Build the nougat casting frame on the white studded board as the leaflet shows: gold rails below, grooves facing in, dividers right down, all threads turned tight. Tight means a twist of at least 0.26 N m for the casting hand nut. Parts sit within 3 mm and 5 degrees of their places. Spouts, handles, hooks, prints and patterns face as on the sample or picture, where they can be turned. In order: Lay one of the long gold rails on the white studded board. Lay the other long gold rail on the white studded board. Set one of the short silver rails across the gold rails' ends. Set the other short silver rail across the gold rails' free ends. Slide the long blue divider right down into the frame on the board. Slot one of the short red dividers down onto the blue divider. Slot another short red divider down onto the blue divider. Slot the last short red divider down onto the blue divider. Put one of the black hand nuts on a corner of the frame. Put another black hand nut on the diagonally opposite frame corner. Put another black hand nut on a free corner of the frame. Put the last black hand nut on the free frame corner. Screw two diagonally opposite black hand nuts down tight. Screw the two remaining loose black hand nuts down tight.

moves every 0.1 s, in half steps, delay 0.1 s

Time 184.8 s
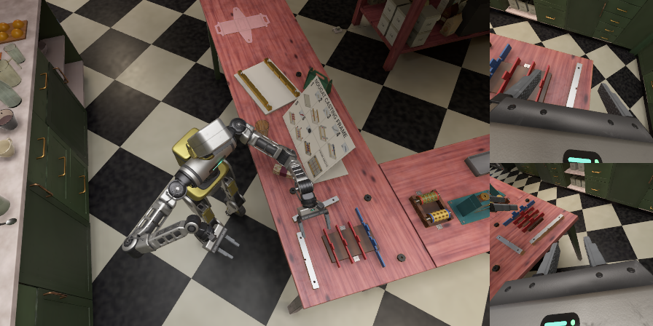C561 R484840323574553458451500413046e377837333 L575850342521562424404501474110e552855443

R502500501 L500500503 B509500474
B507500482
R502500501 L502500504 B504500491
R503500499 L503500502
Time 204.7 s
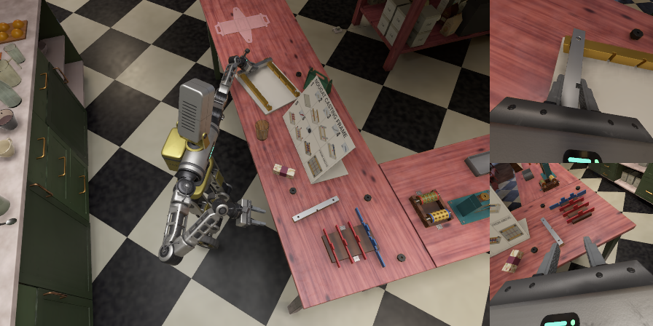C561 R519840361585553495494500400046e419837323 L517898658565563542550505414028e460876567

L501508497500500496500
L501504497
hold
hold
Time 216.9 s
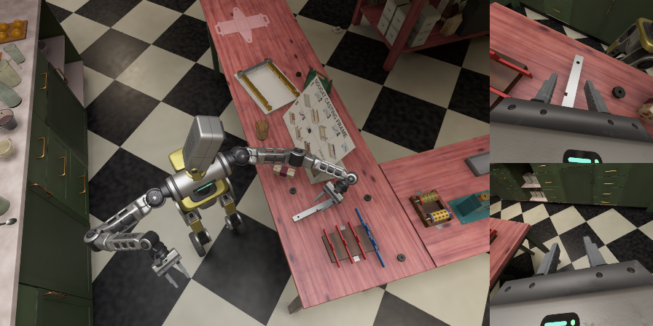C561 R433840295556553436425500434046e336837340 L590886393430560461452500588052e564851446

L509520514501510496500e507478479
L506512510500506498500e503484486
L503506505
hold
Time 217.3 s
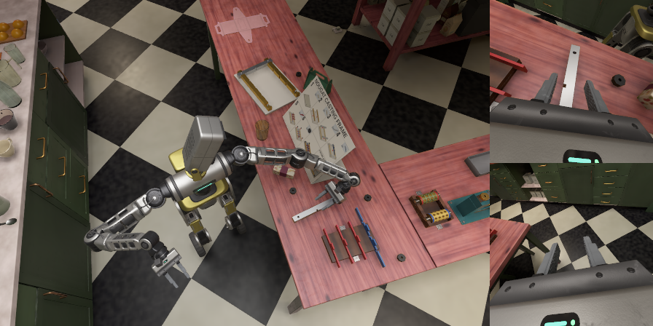C561 R433840295556553436425500434046e336837340 L592889396429561466458501591052e565848442

hold
hold
L496510499
L490522498
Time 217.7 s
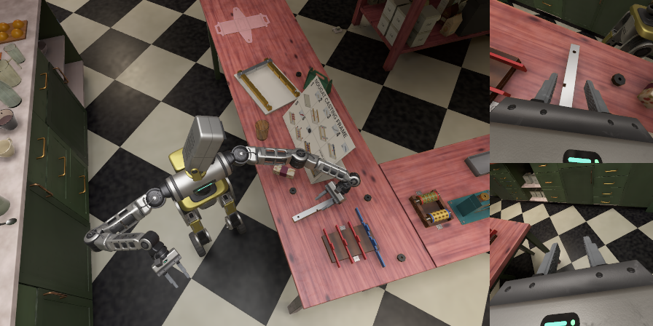C561 R433840295556553436425500434046e336837340 L591890396429561466458500591052e565848443

L483536494
L481546493
L485548494
L491544496
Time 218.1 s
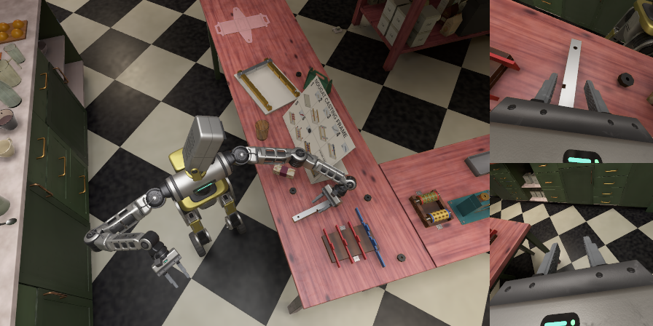C561 R433840295556553436425500434046e336837340 L588899395428561466458500591052e564852445

L495536497
L498524500
L500512500
hold
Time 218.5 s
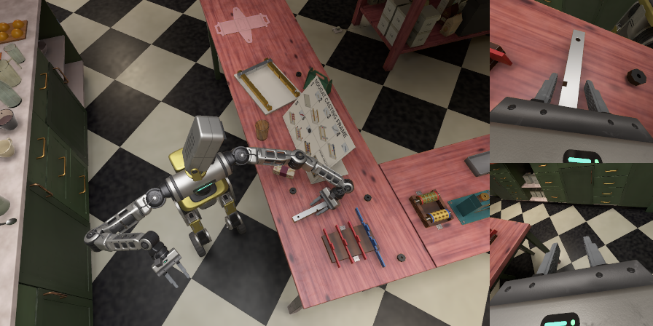C561 R433840295556553436425500434046e336837340 L587905394428561466458500591052e564854444

hold
L500500500502500500460
L500500500502500500460
L500500500500500500460
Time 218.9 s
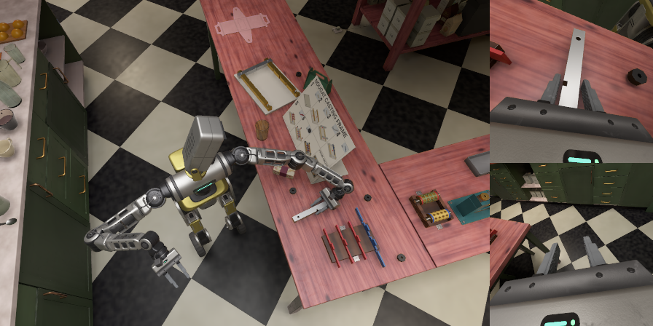C561 R433840295556553436425500434046e336837340 L587905394428561467458500591028e564854443

hold
hold
hold
L500482500
L500462500
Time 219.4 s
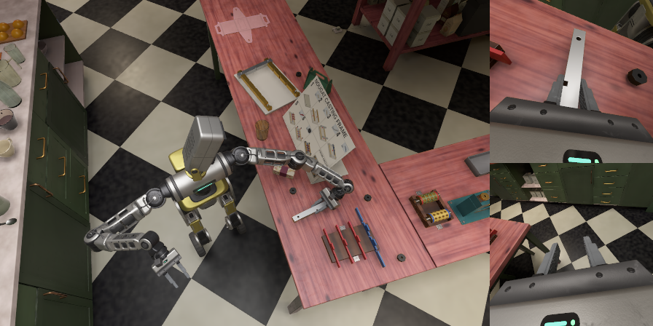C561 R433840295556553436425500434046e336837340 L587904394428562467458499591028e564854444

L499432498498498500500
L495410495500494500500
L487398485500484502500
L478400474497474503500
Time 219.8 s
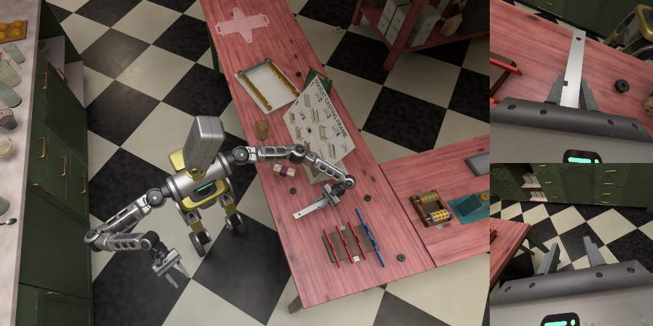C561 R433840295556553436425500434046e336837340 L586887393431562463452499588028e564847453

L471412468497468503500
L468424463498464501500
L466430461497462503500
L466434461497462503500
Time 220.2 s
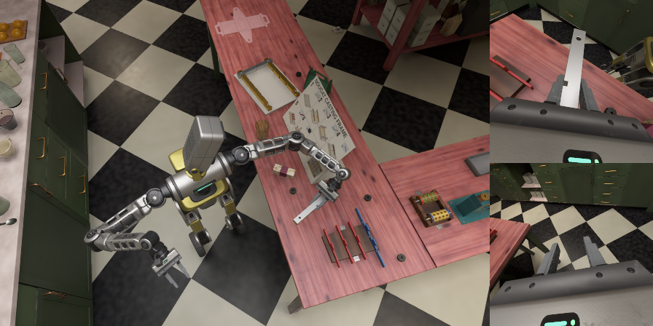C561 R433840295556553436425500434046e336837340 L579870385442560445431500573028e561839467

L468438463497462503500
L468440463495462503500
L467444465495462503500
L467448467496462501500
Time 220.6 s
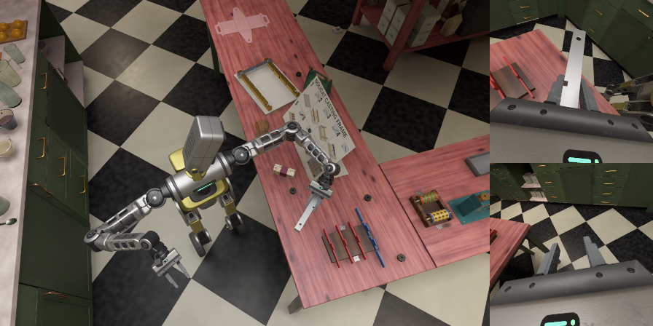C561 R433840295556553436425500434046e336837340 L572858377459558430414500551028e557833477

L465454467496462501500
L465458467496462501500
L466462469498462501500e490494516
L465466473498462501500
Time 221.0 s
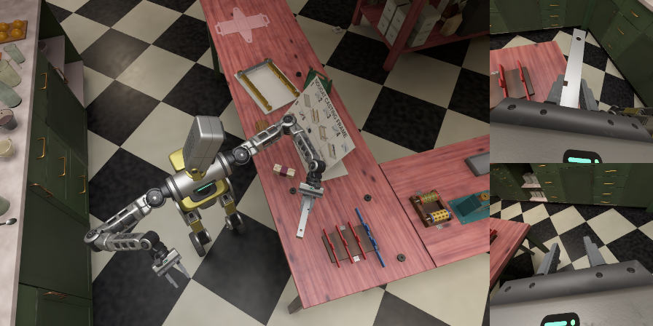C561 R433840295556553436425500434046e336837340 L564850370480557420403500524028e553829482

L463468473496462501500
L459474474498462501500
L459476474498462501500
L461478476496464501500
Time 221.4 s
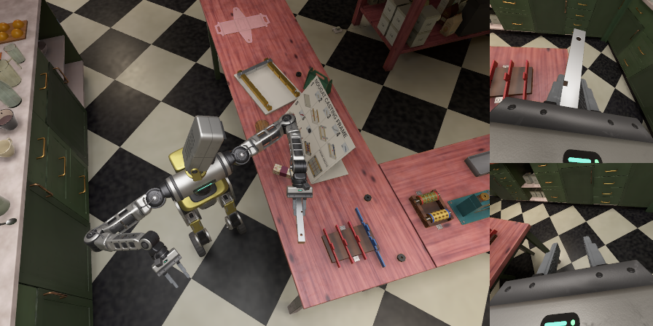C561 R433840295556553436425500434046e336837340 L556844365504556417400501496028e554829481

L464480477496466501500
L470482480496470501500
L479484487496478501500
L487488493498486500500
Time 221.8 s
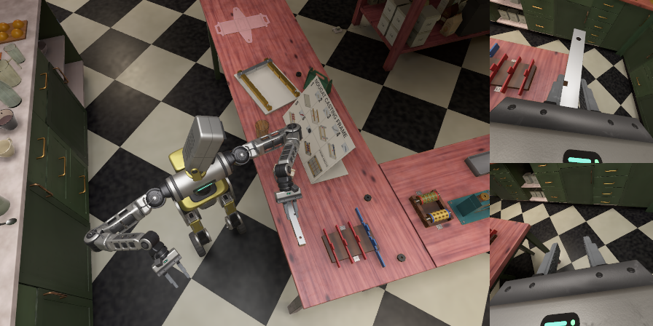C561 R433840295556553436425500434046e336837340 L549841360522553418403500474028e560836469

L495494497498492500500
hold
hold
hold
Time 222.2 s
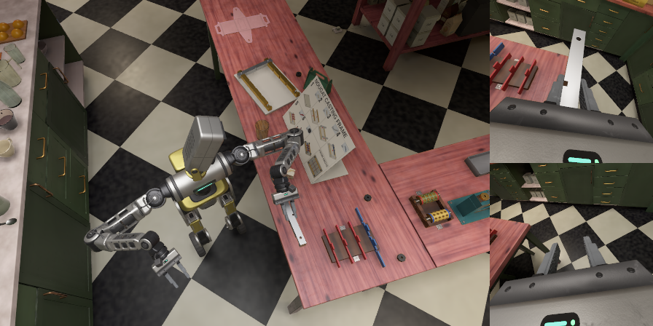C561 R433840295556553436425500434046e336837340 L549840360525553419404500471028e561837467

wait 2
B508500503
B522500508
B538500514
B550501517
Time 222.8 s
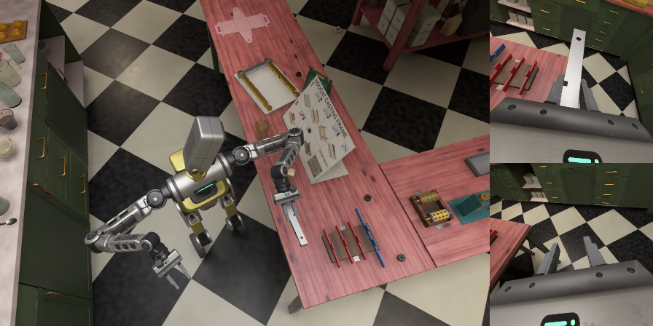C561 R437839291557553437426500433046e342837331 L552840357526552419405500469028e564837462

B556501520
B557501520
B554501519
B545501516
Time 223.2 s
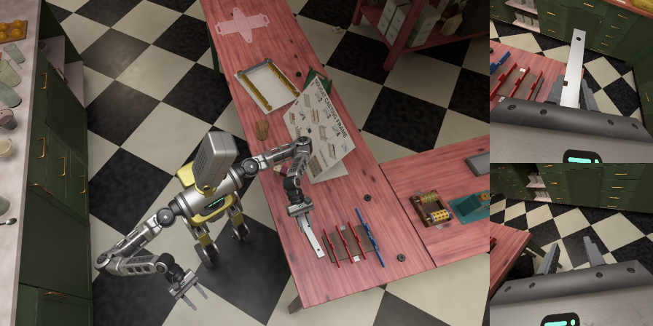C561 R458840270560553440430500429046e360837305 L569840343531553421407500464028e575837449

B532501512
B516500506
B505500505
B502500512
